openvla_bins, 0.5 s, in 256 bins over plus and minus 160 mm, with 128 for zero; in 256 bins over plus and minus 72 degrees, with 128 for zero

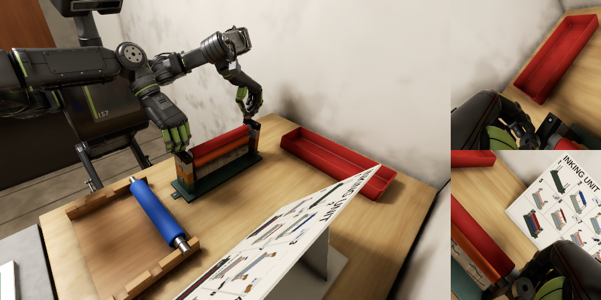R -132 -18 586, -3 80 60, 83 36 -44, 19, tips 15 33 123, 19 68 125, 4 64 124, -12 63 122, -27 65 110. L 73 -124 719, -3 81 59, -95 16 -26, 11, tips 19 -39 122, 22 -62 124, 3 -67 125, -12 -63 121, -28 -64 109. Base. Camera 1321, 3 -80 -60

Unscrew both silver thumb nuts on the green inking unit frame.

128 128 127 130 74 89 57 123 88 154 127 156 140 127 141 133 128 131 128 128 131 128 130 127 129 131 75 87 36 124 160 144 129 110 134 128 117 132 128 122 128 128 121 128 128 128 128
